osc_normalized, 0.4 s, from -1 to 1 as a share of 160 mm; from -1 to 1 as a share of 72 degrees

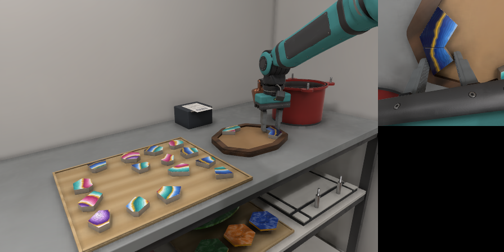R 541 -214 32, 1 0 -100, 46 89 0, 43. Camera 23 556 359, 74 -58 -33, -63 -78 -4

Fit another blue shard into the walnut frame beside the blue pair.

[-0.001, 0.003, 0.040, 0.000, 0.000, 0.003, 0.22]
